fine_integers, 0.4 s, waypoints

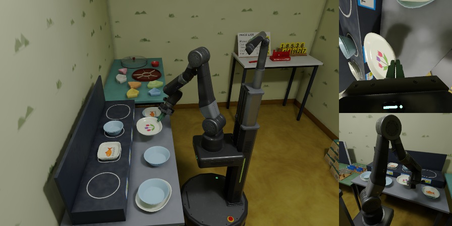R 405 -199 103, 57 24 -79, -72 -32 -62, 3. Base. Camera 439 1198 1055, -7 -84 -54, -100 8 -1
40498,-19899,10268,-21335,13895,-4850,254,0,0,0

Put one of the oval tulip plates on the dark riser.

46028,-24869,14724,-21277,13795,-4830,0,-2,-21,0
